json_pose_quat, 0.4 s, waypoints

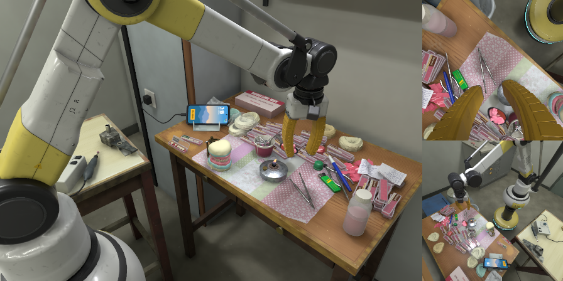R 333 -540 133, -1 1 -100, -12 99 1, 36. Camera -336 -349 649, 82 5 -57, 3 -100 -5
{"arm": {"position": [0.333, -0.540, 0.133], "rotation": [0.003, 0.058, -0.998, -0.003], "gripper": 0.036}}

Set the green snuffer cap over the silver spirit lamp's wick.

{"arm": {"position": [0.424, -0.624, 0.074], "rotation": [0.002, 0.084, -0.996, 0.002]}}
